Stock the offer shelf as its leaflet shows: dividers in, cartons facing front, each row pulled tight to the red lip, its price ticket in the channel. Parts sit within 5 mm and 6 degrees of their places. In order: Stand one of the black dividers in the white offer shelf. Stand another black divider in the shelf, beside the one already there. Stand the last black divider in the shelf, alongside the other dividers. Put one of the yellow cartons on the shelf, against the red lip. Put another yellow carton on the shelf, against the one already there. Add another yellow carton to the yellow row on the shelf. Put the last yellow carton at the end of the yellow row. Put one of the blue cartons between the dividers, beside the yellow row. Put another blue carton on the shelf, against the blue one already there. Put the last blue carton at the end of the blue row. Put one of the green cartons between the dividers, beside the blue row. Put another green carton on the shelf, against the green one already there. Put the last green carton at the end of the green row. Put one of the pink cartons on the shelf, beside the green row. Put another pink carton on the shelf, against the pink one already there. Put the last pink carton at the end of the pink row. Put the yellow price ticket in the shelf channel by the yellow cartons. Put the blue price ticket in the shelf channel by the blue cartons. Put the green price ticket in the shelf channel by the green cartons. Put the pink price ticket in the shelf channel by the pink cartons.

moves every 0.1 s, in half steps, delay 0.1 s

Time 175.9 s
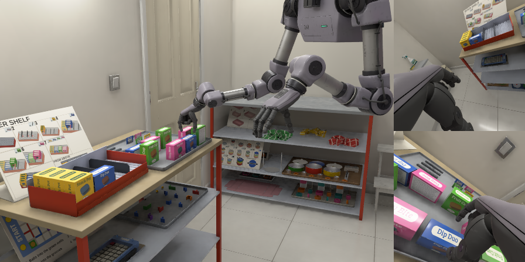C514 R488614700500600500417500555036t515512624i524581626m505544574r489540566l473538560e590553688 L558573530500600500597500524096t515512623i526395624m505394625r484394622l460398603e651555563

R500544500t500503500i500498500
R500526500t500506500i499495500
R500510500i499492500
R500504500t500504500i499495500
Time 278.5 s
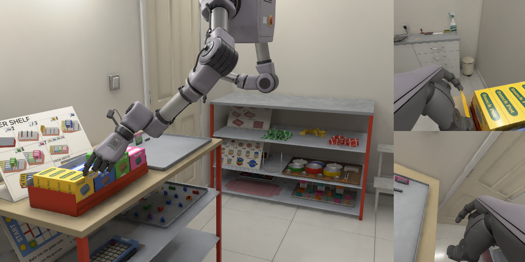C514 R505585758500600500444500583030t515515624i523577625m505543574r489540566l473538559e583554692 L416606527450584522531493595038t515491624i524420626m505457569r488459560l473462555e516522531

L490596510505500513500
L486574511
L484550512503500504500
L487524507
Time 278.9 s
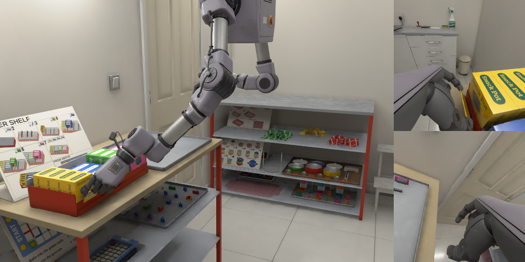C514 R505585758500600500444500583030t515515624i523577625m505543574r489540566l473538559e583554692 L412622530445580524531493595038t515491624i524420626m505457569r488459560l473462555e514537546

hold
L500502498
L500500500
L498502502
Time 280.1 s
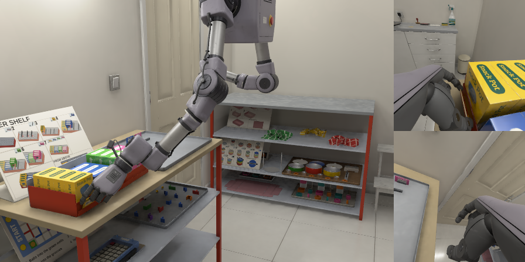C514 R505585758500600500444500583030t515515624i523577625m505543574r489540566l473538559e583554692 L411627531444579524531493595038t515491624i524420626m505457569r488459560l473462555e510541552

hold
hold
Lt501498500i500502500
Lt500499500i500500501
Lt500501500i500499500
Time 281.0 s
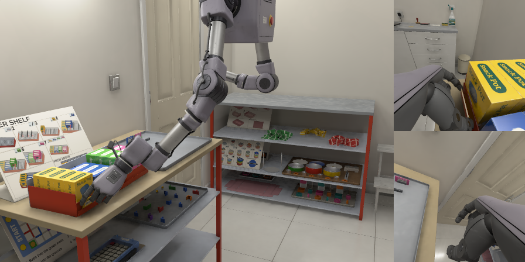C514 R505585758500600500444500583030t515515624i523577625m505543574r489540566l473538559e584554692 L411628531444579524531493595041t515492624i524418626m505457569r488459560l473462555e510541552

Li501496500m500500501r500500501l500500501
Lt500502500i501496500m500500503r500501503l500501503
Lt500499500m500500504r500501504l500501504
L502496498494500493500t500499500m500500504r500501504
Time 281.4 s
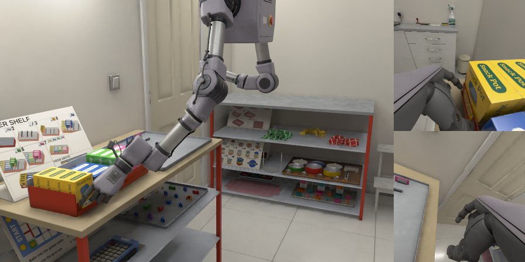C514 R505585758500600500444500583030t515515624i523577625m505543574r489540566l473538559e584554692 L411628531444579524531493595046t515495624i524413626m505457571r489460563l473463557e510541552

L505492495490502482500r500500503l500500502
L508494490489502478500
L507500482
L500502480499500494500
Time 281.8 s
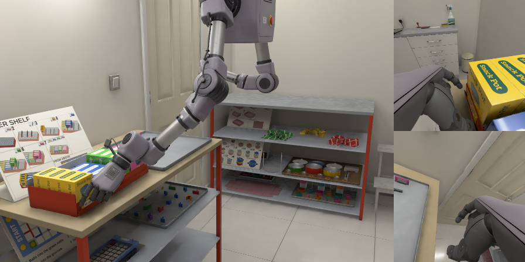C514 R505585758500600500444500583030t515515624i523577625m505543574r489540566l473538559e584554692 L412627528453586520531495595045t515495624i524413626m505457574r489460566l473463559e510540551

L490502480500500498500
L481502488
L483504495
L488502500
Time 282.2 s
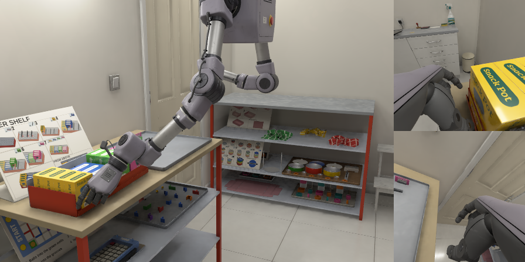C514 R505585758500600500444500583030t515515624i523577625m505543574r489540566l473538559e584554692 L410627525454587520531495595045t515495624i524413626m505457574r489460566l473462559e506541552

L490500502
hold
hold
hold
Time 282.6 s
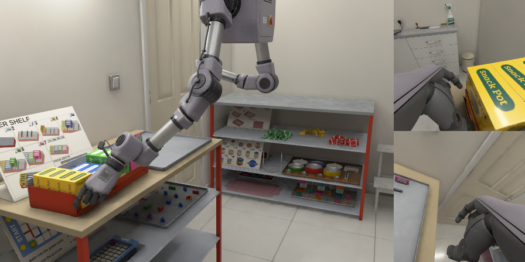C514 R505585758500600500444500583030t515515624i523577625m505543574r489540566l473538559e583554692 L408628526454587520531495595045t515495624i524413626m505457574r489460566l473462559e505541553

L504498499
L508496498
L515490493
L518482490t500499500
L514468491t500497500i500502500
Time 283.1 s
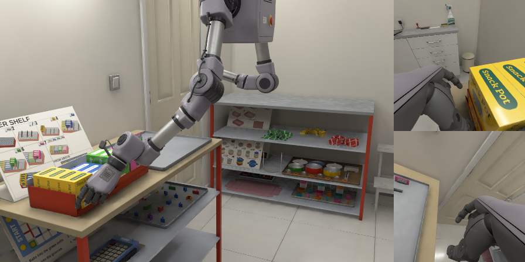C514 R505585758500600500444500583030t515515624i523577625m505543574r489540566l473538559e584554692 L411626525454587520531495595045t515495624i524413626m505457574r489460566l473462559e509539549

L505452497t500496500i500503500m500500498r500500498l500500498
L500428508500496498500t500501500i500499500m500500501r500500501l500500501
L498410521496490493500t500502500i500499500r500500501l500500501
L500416547494476483500t500502500
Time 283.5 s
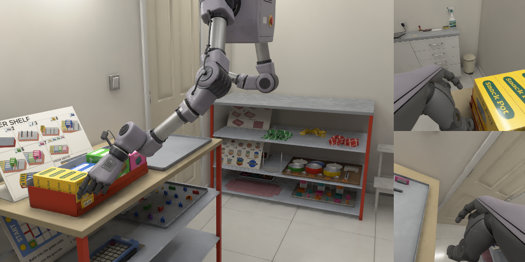C514 R505585758500600500444500583030t515515624i523577625m505543574r489540566l473538559e584554692 L412614525454587518528495596043t515493624i524414626m505457574r489460566l473463559e512530538

L499430576492462473500
L502452596493454465500
L500468600496450462500
L499480584499458467500
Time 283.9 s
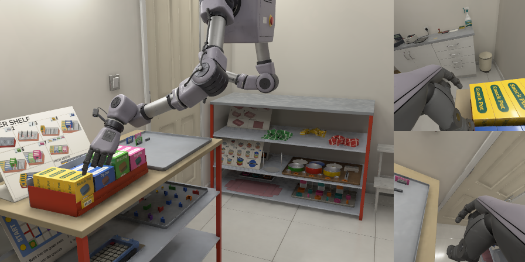C514 R505585758500600500444500583030t515515624i523577625m505543574r489540566l473538559e583554692 L413601540470595503500497600044t515494624i524413626m505457575r489460566l473462560e504538549

L499486562499470474500
L500494531499484486500
hold
hold
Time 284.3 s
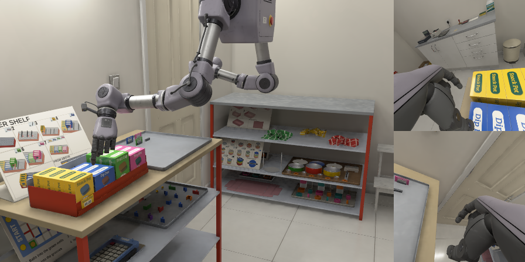C514 R505585758500600500444500583030t515515624i523577625m505543574r489540566l473538559e583554692 L413598551484599499481498598044t515494624i524413626m505457575r489460566l473462560e497544561

L498500500500500498500
hold
hold
B500499500
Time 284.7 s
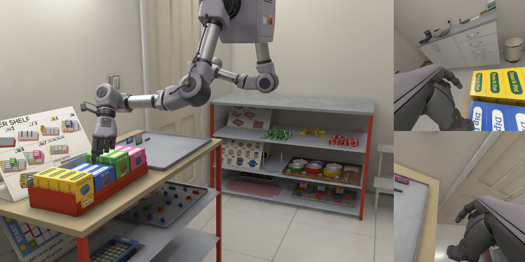C514 R505585758500600500444500583030t515515624i523577625m505543574r489540566l473538559e583554692 L413598551485599498481499598044t515494624i524413626m505457575r489460566l473462560e496544561

B502495496
B506488490
B511479482
B515469475
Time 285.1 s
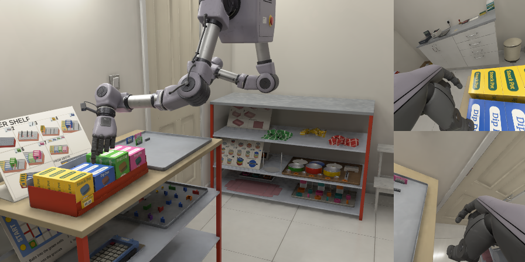C514 R506585760500600500445500583030t515515624i523577625m505543574r489540566l473538559e584554694 L412598554485599499482499598044t515494624i524413626m505457575r489460566l473462560e495544564

B519461469
B522455463
B525448457
B527443453
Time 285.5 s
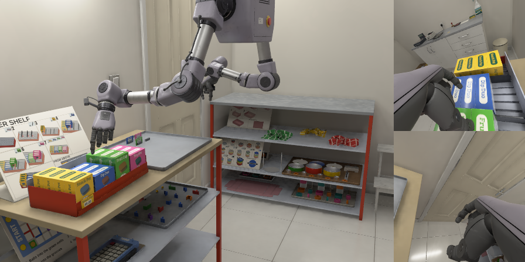C514 R518585785500600500454500589030t515515624i523577625m505543574r489540566l473538559e590554713 L403598590485599500492499600044t515494624i524413626m505457575r489460566l473462560e486544595

B528439451
B528438450
L502500498 B529436448
B529438449
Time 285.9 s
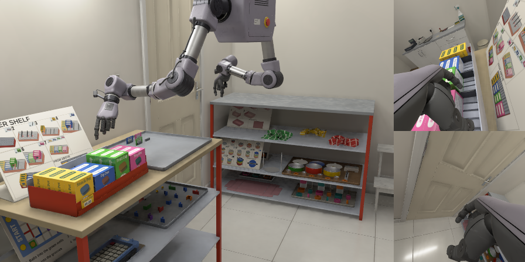C514 R537585813500600500466500594030t515515624i523577625m505543574r489540566l473538559e598554730 L398598634485599502505499600044t515494624i524413626m505457575r489460566l473462560e482544625

B528440451
B527442453
B525446456
B522453461
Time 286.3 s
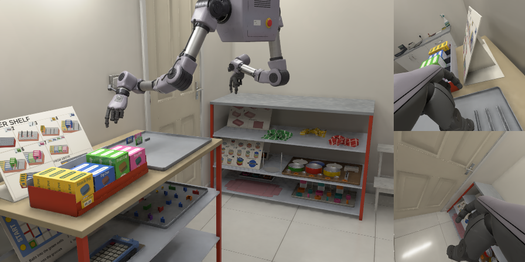C514 R567585845500600500481500598030t515515624i523577625m505543574r489540566l473538559e615554755 L400598692485599505522499598044t515494624i524413626m505457575r489460566l473462560e481544672

B520460466
B517466472
B513475479
B508484486
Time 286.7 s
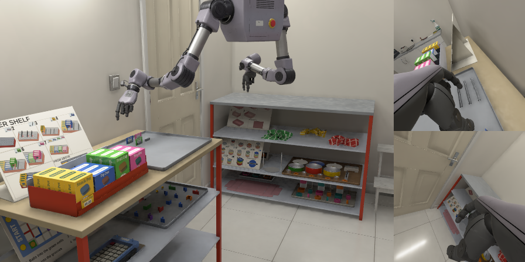C514 R584585860500600500490500600030t515515624i523577625m505543574r489540566l473538559e622554764 L405598722486599506530499595044t515494624i524413626m505457575r489460566l473462560e483544691

B503493494
hold
hold
hold
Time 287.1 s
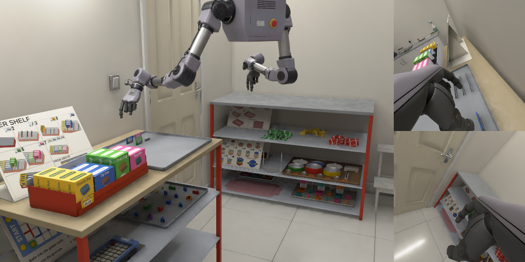C514 R589585863500600500493500600030t515515624i523577625m505543574r489540566l473538559e625554767 L407598729486599506532499595044t515494624i524413626m505457575r489460566l473462560e484544697

hold
hold
hold
L503516504
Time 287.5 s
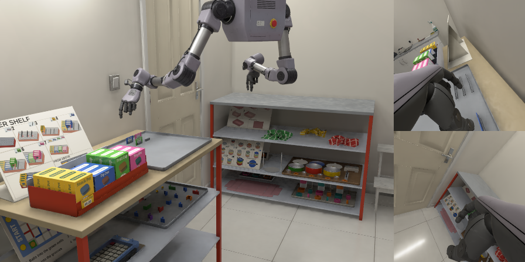C514 R589585863500600500493500600030t515515624i523577625m505543574r489540566l473538559e625554767 L407598730486599506532499595044t515494624i524413626m505457575r489460566l473462560e484544697

L503534505
L506554509
L506568511500502500500
L511578514
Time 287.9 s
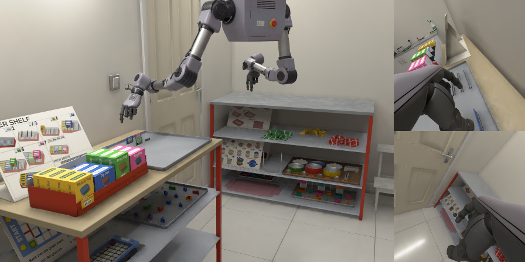C514 R589585863500600500493500600030t515515624i523577625m505543574r489540566l473538559e625554767 L407607731486599506533499595044t515494624i524413626m505457575r489460566l473462560e486546701

L511574512
L506560511
L504540507
L503520504
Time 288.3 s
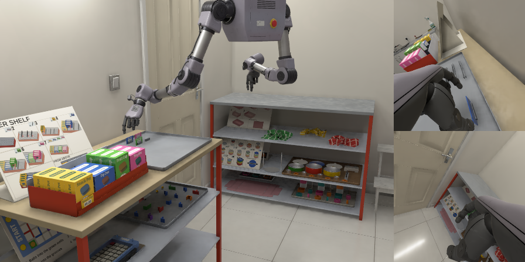C514 R589585863500600500493500600030t515515624i523577625m505543574r489540566l473538559e625554767 L409621733487599506533498594044t515494624i524413626m505457575r489460566l473462560e490549710

hold
hold
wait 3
L498500498
hold
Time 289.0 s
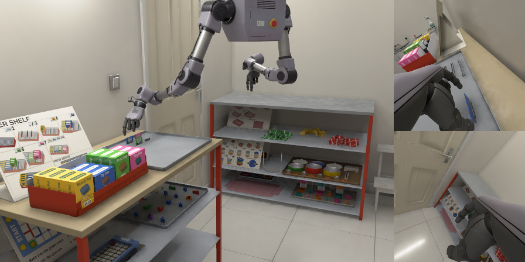C514 R589585863500600500493500600030t515515624i523577625m505543574r489540566l473538559e625554767 L409622734486599506533498594044t515494624i524413626m505457575r489460566l473462560e490550712

hold
hold
L502516500502502502500
L502530498
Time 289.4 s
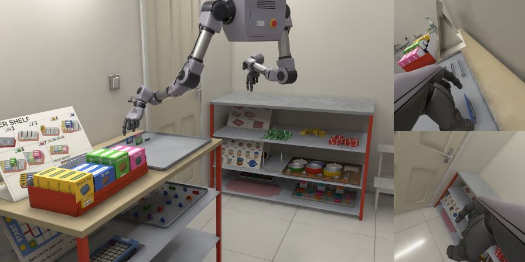C514 R589585863500600500493500600030t515515624i523577625m505543574r489540566l473538559e625554767 L409624734486599507534498594044t515494624i524413626m505457575r489460566l473462560e490550712

L502536498500500502500
L498530500
L500518500
hold
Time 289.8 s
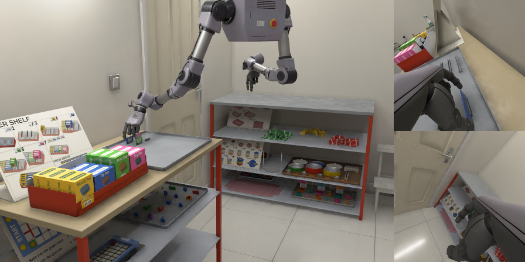C514 R589585863500600500493500600030t515515624i523577625m505543574r489540566l473538559e625554767 L409630733485599507534498594044t515494624i524413626m505457575r489460566l473462560e490550715

hold
Lt500499500
Lt500496500i500504500
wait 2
Lt500501500i500500499
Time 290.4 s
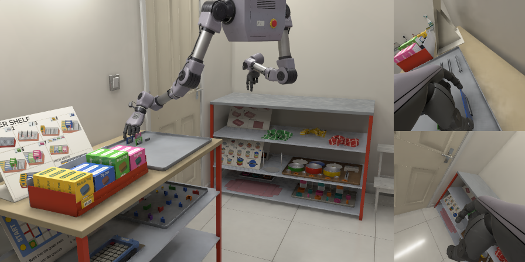C514 R589585863500600500493500600030t515515624i523577625m505543574r489540566l473538559e625554767 L409630733485599507534498594040t515491624i524416626m505457575r489460566l473462560e490550715

Lt500497500i500503500m500500498r500500498l500500498
Lt500501500i500501500m500499500r500500499l500500499
hold
Lt500497500i500505500m500500499
Lm500500497r500500498l500500498
Lr500500497
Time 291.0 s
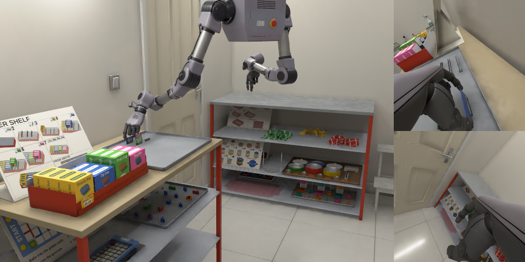C514 R589585863500600500493500600030t515515624i523577625m505543574r489540566l473538559e625554767 L409630733485599507534498594039t515491624i524419626m505456574r489460565l473462559e490550715

Lt500496500i500504500m500500497l500500498
L500496500m500500497r500499498l500499498
L500490500r500499498
L500480500
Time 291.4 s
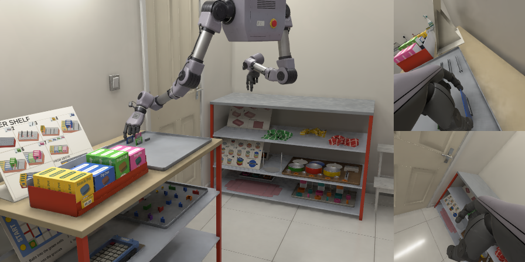C514 R589585863500600500493500600030t515515624i523577625m505543574r489540566l473538559e625554767 L409629733485599507534498594038t515491624i524419626m505456569r489459562l473462555e490550714

L500472498
L497466484503504504500
L493460469506508509500
L493448446509514514500
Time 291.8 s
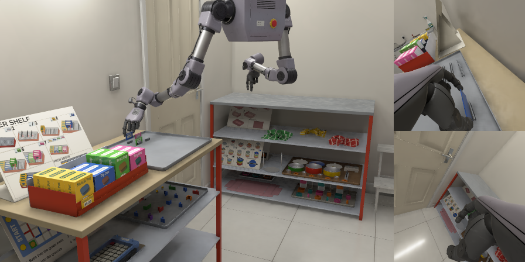C514 R589585863500600500493500600030t515515624i523577625m505543574r489540566l473538559e625554767 L409622730482598510536498593038t515490624i524419626m505456569r488459561l473462555e492549705

L490432433512518520500
L489426427512520520500
L489424427514520519500
L489424429514520519500
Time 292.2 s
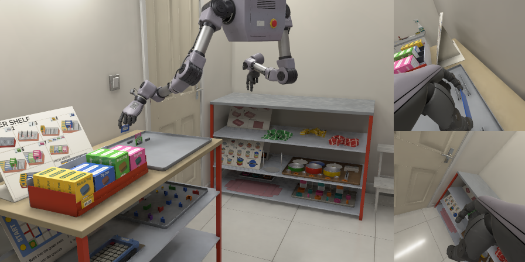C514 R589585863500600500492500600030t515515624i523577625m505543574r489540566l473538559e625554767 L407608718471594520548496588038t515490624i524419626m505456569r488459561l473462555e492542682

L490428431514520518500
L493440444513518514500
L495460464510512508500
L499480484
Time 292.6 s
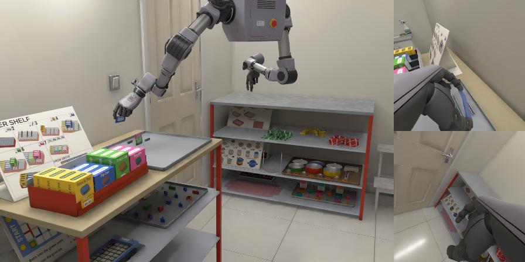C514 R589585863500600500493500600030t515515624i523577625m505543574r489540566l473538559e625554767 L405594704464587533560495580038t515490624i524419626m505456569r488459561l473462555e478505655

L499494494502502502500
hold
hold
B499501500
Lt502496500m500500499 B496504503
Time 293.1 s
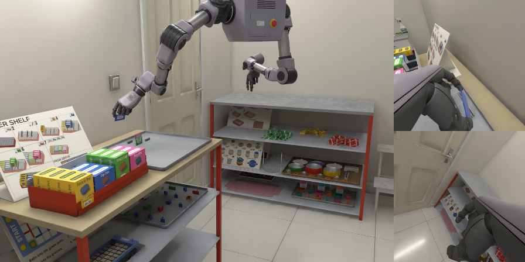C514 R589585863500600500493500600030t515515624i523577625m505543574r489540566l473538559e625554767 L405593704463586534561494579038t515490624i524419626m505456569r488459561l473462555e475501655

B490510507
B482517512
B475525517
B468531521
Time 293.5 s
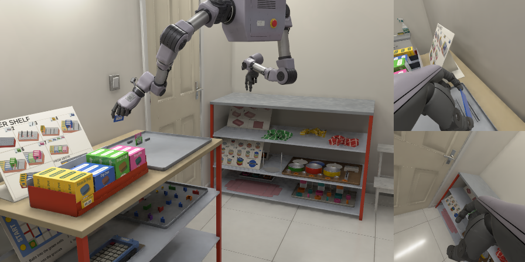C514 R585585857500600500490500600030t515515624i523577625m505543574r489540566l473538559e622554760 L404593693462586533559494581038t516490624i524419626m505456568r488459561l473462555e477502643

B462537525
Lt499496500 B458540528
B455543530
B452546532
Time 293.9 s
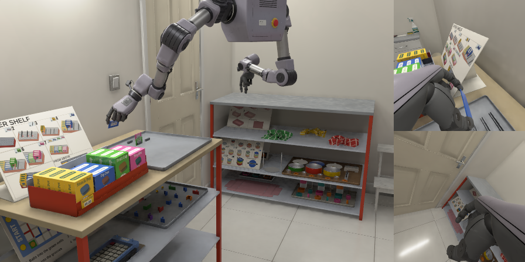C514 R573585834500600500482500598030t515515624i523577625m505543574r489540566l473538559e617554739 L405593657460586530552494585038t515490624i524419626m505456568r488459561l473462555e482501611

B450547533
B450547533
B451546533
B453545532
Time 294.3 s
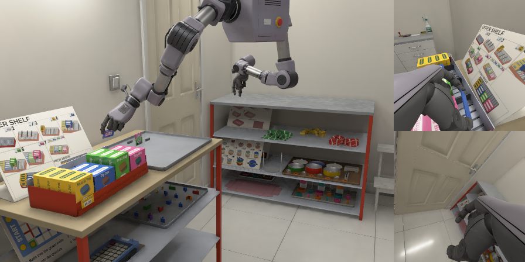C514 R560585805500600500473500596030t515515624i523577625m505543574r489540566l473538559e613554714 L411593612457587526544494590038t515490624i524419626m505456568r488459561l473462555e491501574

B455543530
B459539527
B465533523
B472527519
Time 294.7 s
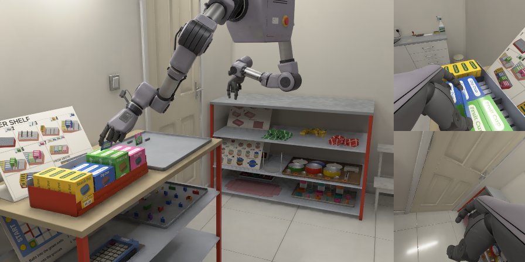C514 R552585780500600500466500594030t515515624i523577625m505543574r489540566l473538559e612554698 L418593576455587523537494593038t515490624i524419626m505456568r488459561l473462555e499501549

B478522515
B485515510
B493507505
Lt502496500
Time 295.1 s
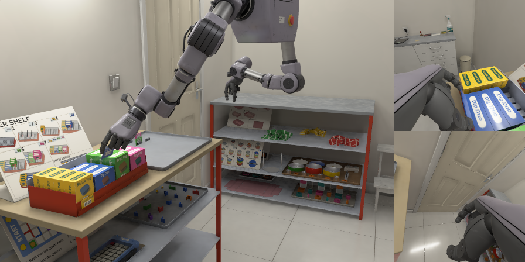C514 R548585765500600500461500592030t515515624i523577625m505543574r489540566l473538559e612554686 L424593555454586521532494594038t515490624i524419626m505456568r488459561l473462555e506501532

hold
hold
hold
hold
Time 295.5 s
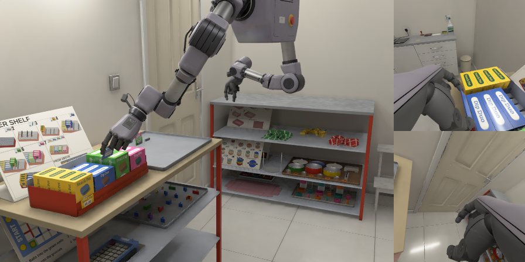C514 R548585765500600500461500592030t515515624i523577625m505543574r489540566l473538559e612554686 L424593555454586521532494595038t516490625i524419626m505456568r488459561l473462555e507502532

L500502500
L502520498
L501542496
L505568497500498502500
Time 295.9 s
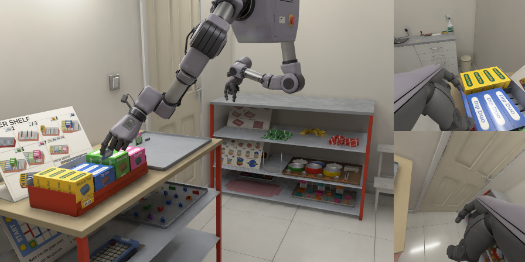C514 R547585765500600500461500592030t515515624i523577625m505543574r489540566l473538559e612554686 L424594555454587521532495595038t516490625i524419626m505456568r488459561l473462555e509505532

L505586497t499496500
L505596497
L504594497500500502500
L494572501
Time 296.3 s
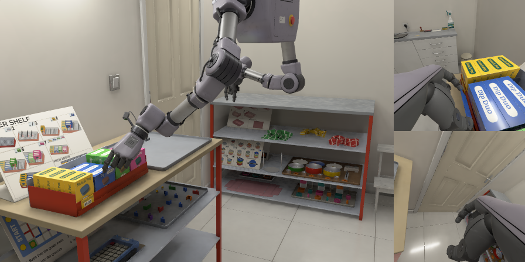C514 R548585765500600500461500592030t515515624i523577625m505543574r489540566l473538559e612554685 L425614554454586521531494595038t515490624i524419626m505456568r488459561l473462555e521531548

L487546507
L487522505
L496508501
hold
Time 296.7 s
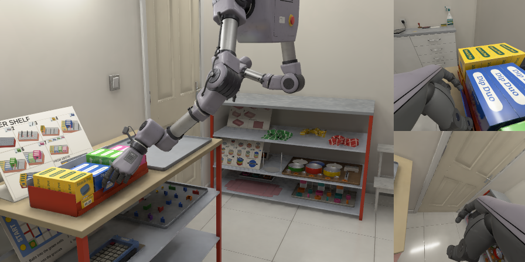C514 R547585765500600500461500592030t515515624i523577625m505543574r489540566l473538559e612554686 L423623555453586521532494595038t515490624i524419626m505456568r488459561l473462555e520537555

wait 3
L500500500
L500500502
Lt502496500
hold
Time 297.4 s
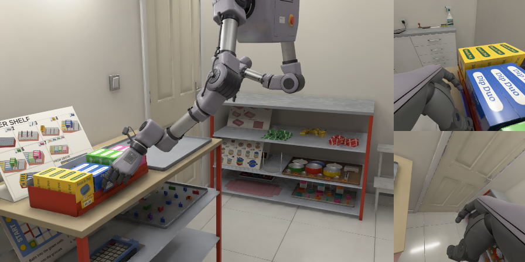C514 R547585765500600500461500592030t515515624i523577625m505543574r489540566l473538559e612554686 L423623555453586521531495595038t515490624i524419626m505456568r488459561l473462555e520537555

hold
L496506501501500504500
L493512504
L493514504500498502500
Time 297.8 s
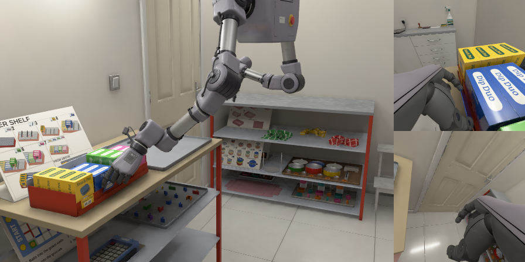C514 R547585765500600500461500592030t515515624i523577625m505543574r489540566l473538559e612554686 L423623555452585521531495595038t516490625i524419626m505456568r488459561l473462555e520537555

L496512501500498502500
L500514500
L500514502
Lt499496500
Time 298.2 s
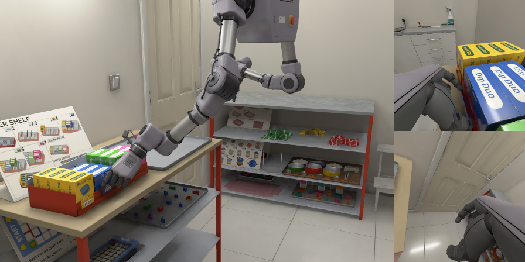C514 R548585765500600500461500592030t515515624i523577625m505543574r489540566l473538559e612554686 L422626555451585521531495595038t516490625i524419626m505456568r488459561l473462555e519540559

L500502500
hold
hold
L500498498503500504500
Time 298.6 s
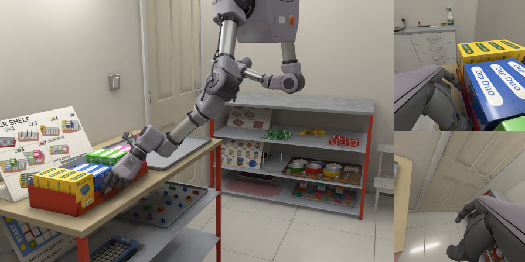C514 R547585765500600500461500592030t515515624i523577625m505543574r489540566l473538559e612554686 L422627555451585521531495595038t515490624i524419626m505456568r488459561l473462555e519540559

L502498498504500507500
L502498498504500509500
L502498500504500509500
L500498500506500511500
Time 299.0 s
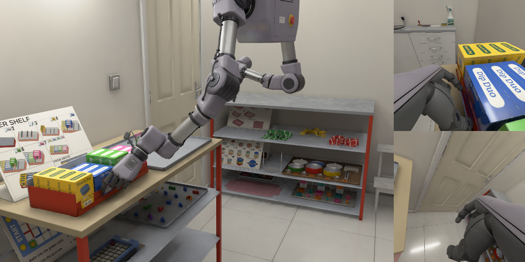C514 R548585765500600500461500592030t515515624i523577625m505543574r489540566l473538559e612554686 L422627555446581523531494595038t514490624i524419626m505456568r488459561l473462555e520540559

L500498500506500509500
L502498500503500505500
L500498500501500504500
L498498502t502496500
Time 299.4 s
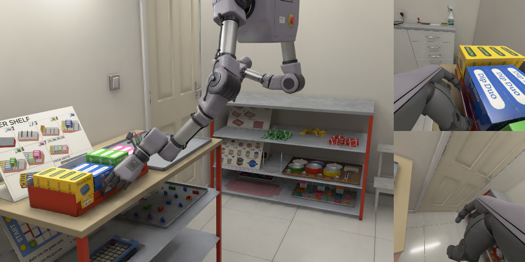C514 R547585765500600500461500592030t515515624i523577625m505543574r489540566l473538559e612554686 L422626555442578525531493595038t514490624i524419626m505456568r488459561l473462555e521540558

L498498502
L498496502502500500500
hold
L500498500
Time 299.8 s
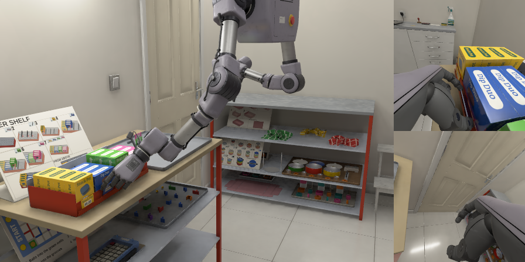C514 R547585765500600500461500592030t515515624i523577625m505543574r489540566l473538559e612554686 L421625556442577525531493595038t516490625i524419626m505456568r488459561l473462555e521539558

L500498500500500502500
L504490499
L506484499
L504488499
